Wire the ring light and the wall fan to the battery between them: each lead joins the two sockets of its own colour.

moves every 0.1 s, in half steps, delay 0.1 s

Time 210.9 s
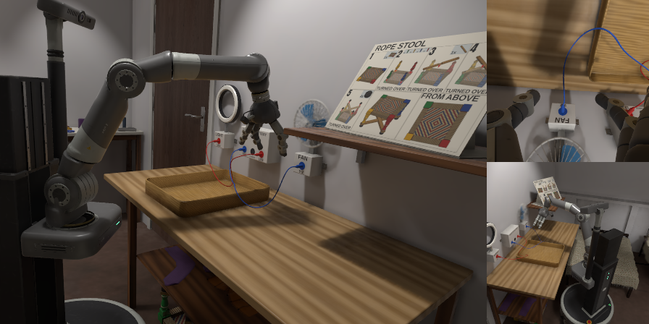C513 R526548536528593521438501578096t500440676i530625657m500559678r470625657e412499494

R487496492
hold
R500500500
hold
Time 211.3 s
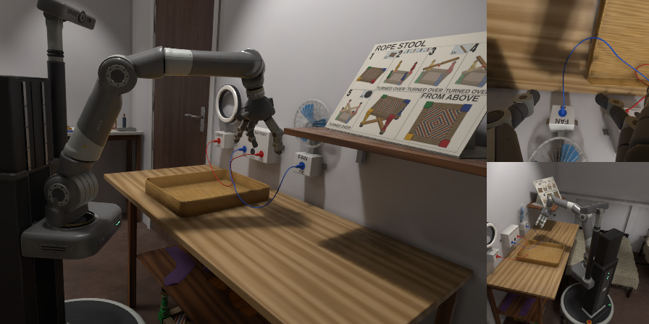C513 R522547533528594521438501578096t500440676i530625657m500559678r470625657e409497493

hold
hold
hold
hold
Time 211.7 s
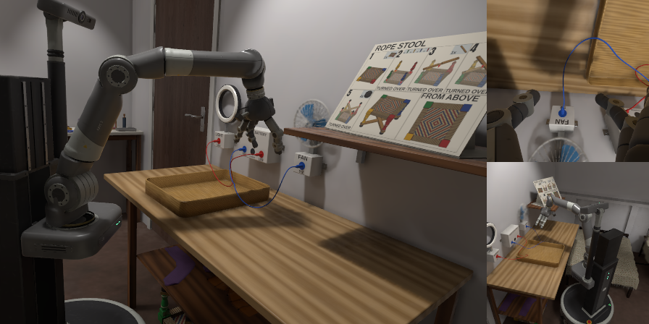C513 R522547533527594521438501578096t500440676i530625657m500559678r470625657e409497493

hold
hold
hold
hold
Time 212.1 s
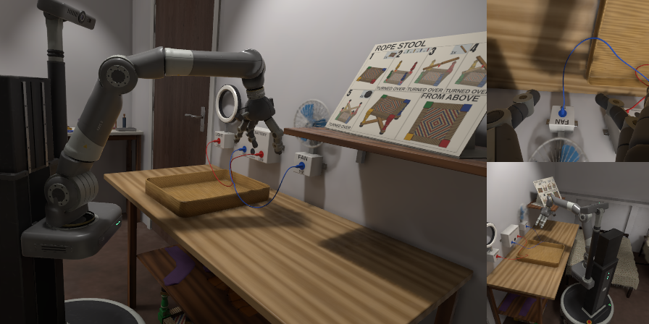C513 R522547533527594521438501578096t500440676i530625657m500559678r470625657e409497493

done
